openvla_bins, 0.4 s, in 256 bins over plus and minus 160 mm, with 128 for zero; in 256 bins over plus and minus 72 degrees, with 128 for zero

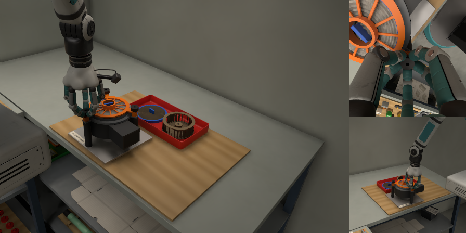R -268 -19 927, -7 84 53, -87 21 -45, 19, tips 0 -18 146, 17 -7 145, 10 14 146, -11 14 146, -17 -7 146. Base. Camera 652, 7 -84 -53

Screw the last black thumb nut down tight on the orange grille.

128 128 128 122 195 170 6 128 128 128 128 128 128 128 128 128 128 128 128 128 128 128 128 128 128
